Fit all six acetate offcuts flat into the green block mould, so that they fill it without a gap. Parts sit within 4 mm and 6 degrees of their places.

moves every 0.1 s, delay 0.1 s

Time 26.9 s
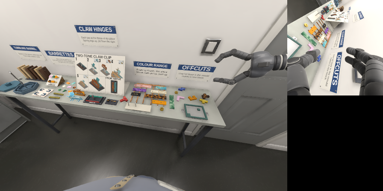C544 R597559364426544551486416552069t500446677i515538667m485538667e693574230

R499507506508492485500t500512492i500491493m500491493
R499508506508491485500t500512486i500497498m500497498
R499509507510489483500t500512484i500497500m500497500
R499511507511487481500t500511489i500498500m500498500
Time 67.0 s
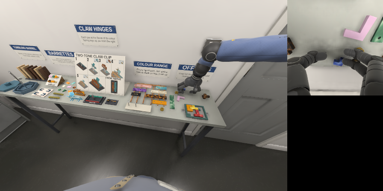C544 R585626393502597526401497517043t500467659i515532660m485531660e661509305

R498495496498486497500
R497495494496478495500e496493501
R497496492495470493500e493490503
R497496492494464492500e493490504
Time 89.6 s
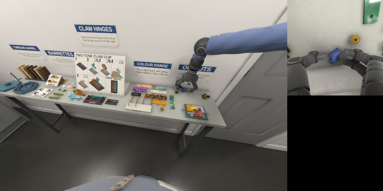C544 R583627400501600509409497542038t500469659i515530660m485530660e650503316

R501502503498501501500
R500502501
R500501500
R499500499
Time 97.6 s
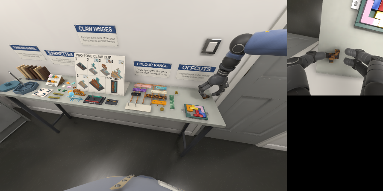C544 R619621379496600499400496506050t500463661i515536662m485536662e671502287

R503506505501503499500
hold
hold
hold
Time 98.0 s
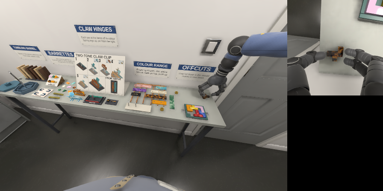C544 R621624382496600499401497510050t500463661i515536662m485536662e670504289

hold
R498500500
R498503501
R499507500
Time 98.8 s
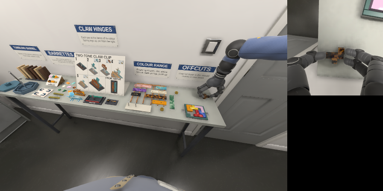C544 R621628382497600499401497510050t500463661i515536662m485536662e670506291

hold
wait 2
Rt500504498i500496498m500496498
Rt500505498m500495498
Ri500496498
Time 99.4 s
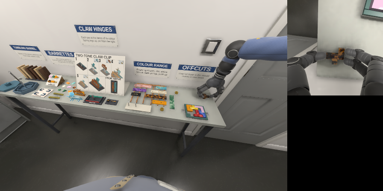C544 R621629382497600500401497510047t500465660i515534661m485534661e670507291

Rt500499499i500501499m500501499
Rt500500499i500500499m500500499
Rt500502499i500499499m500499499
Rt500502499i500498499m500498499
R499497499
R499496499t500504499i500496499m500496499
R499494499
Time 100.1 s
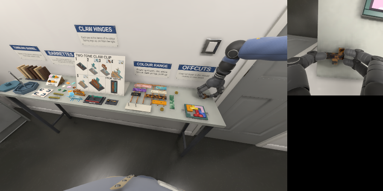C544 R621628382497600500401497510045t500465659i515533660m485533660e670506291

R499492499
R498491498500497500500
R495490497500493500500e497493500
R492490494500486500500
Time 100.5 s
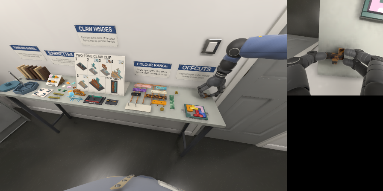C544 R620626382496600499400497507045t500465659i515533660m485533660e670504290

R488490490500478500500
R484491486500469500500
R481491484500463500500e496490499
R479491482500459500500e494487500
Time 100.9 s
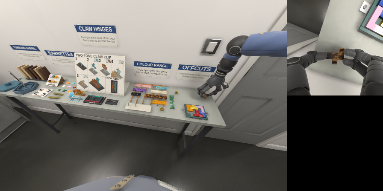C544 R616622378497600499403496476045t500465659i515533660m485533660e669501289

R478492482499458500500e495488500
R479494481499457500500e495490501
R479495481499458500500e495491501
R478495482500457500500e498497501
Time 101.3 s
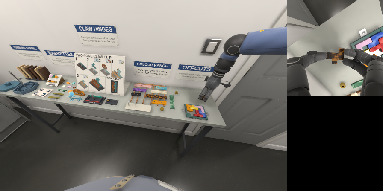C544 R606620369498600497443496418045t500465659i515533660m485533660e666494289

R478496482500457500500e503508502
R479497481499458500500e502506502
R478498481499457501500e496497503
R477498481499457501500e495493503
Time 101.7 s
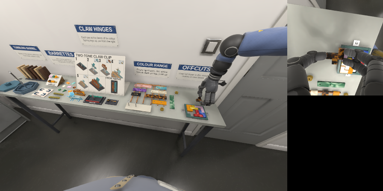C544 R598618362500600497496497400045t500465659i515533660m485533660e666495289

R478499482500457500500e495494503
R478501481500457500500e494495504
R478502481499457500500e495495505
R479502482500459500500e495496505
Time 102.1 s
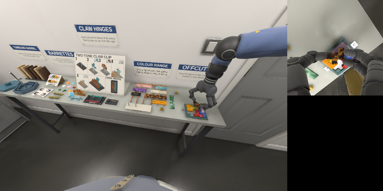C544 R589619354502600497559497419045t500465659i515533660m485533660e663490291

R480502483500461501500
R483503485499467501500e503512505
R487504488499474500500e506517506
R491505493500483500500
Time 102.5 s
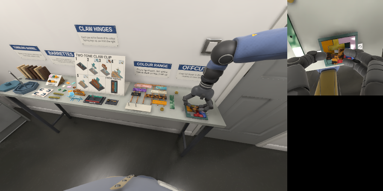C544 R580621347502600498595497470045t500465659i515533660m485533660e662492295

R494503496500490500500
R497501497
hold
R499499499
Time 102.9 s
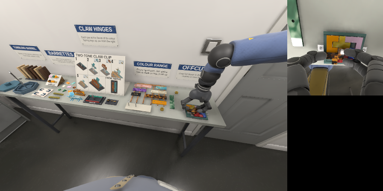C544 R578622345503600499598497483045t500465659i515533660m485533660e661493296

hold
hold
R498500498497498498500
R497502496495496497500
R497502497496497498500
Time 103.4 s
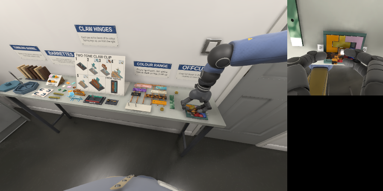C544 R578623345504600496599495485045t500465659i515533660m485533660e658492299

R499501498
R500502499
R499503499
R499503499
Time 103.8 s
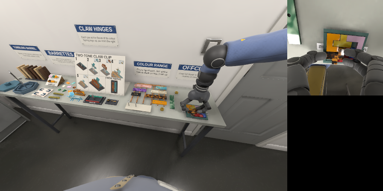C544 R578624344505600493599494487045t500465659i515533660m485533660e658493300

R499502499
hold
hold
R499500499
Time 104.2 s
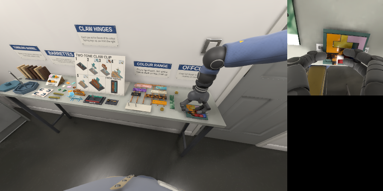C544 R578625344505600493599494487043t500466659i515530659m485533660e658493301

hold
hold
R499494499
R499490499501500499500
R499490499502500499500
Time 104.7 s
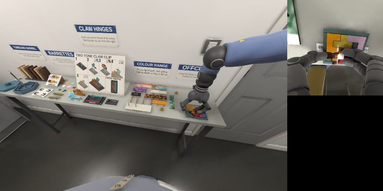C544 R578624344506600494599494487043t500466659i515529659m485534660e658492300

R499494499503500499500
R498497499505501499500
R498499498507502499500
R498499499507502499500
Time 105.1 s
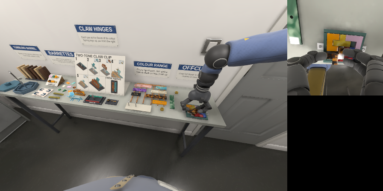C544 R578623344507600501599493485043t500466659i515529659m485534660e659492298

R499499499505501499500
hold
hold
R498499499
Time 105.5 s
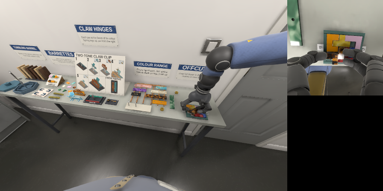C544 R578623344508600505598493483043t500466659i515529659m485534660e659492298

hold
R499499499
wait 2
R498499500
R498501500e500500500
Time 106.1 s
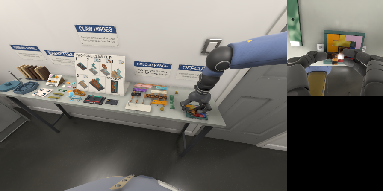C544 R578623344508600505598493483043t500466659i515529659m485534660e659492298

R499503500
R499503499
R500502499
R500501499
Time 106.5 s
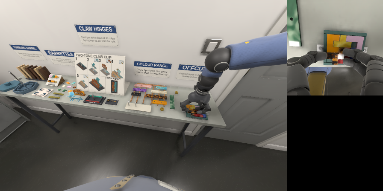C544 R578625344508600505598493483043t500466659i515529659m485534660e659492299

R499501499
R498501499
hold
R499499499
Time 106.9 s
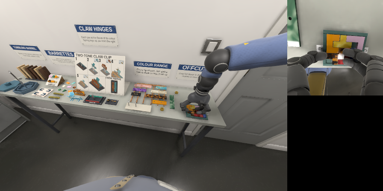C544 R578625344508600505598493483043t500466659i515529659m485534660e659493299

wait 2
Rt500502499m500498499
Rt500500499m500499500
Rt500498500i500502500m500502501
Rt500497500i500503500m500503503
